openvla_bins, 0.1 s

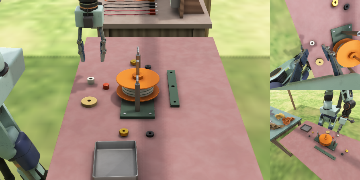R -156 -127 1576, 2 87 50, 100 0 -3, 60. Base. Camera 805, -1 -86 -50

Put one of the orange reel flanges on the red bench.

138 119 115 128 128 128 110 128 128 128
